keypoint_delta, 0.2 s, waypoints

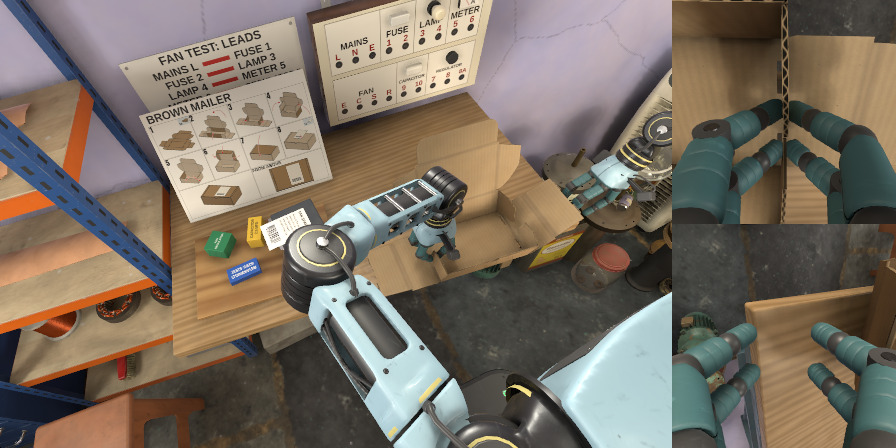R 478 739 514, -45 88 -13, -85 -47 -25, 40, tips 18 -28 131, 19 28 131, -19 28 131, -19 -28 131. L 128 743 418, 0 100 0, -96 0 -27, 0, tips 18 8 130, 19 -6 131, -19 -6 130, -19 7 131. Base. Camera 1559, -10 82 56, 99 12 0

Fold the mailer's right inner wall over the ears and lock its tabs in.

R500501501495498498503502500i500500500m500500500r500500500 L501518500501499499501499499t501492496i500513493m500511495r500488494 B500500500
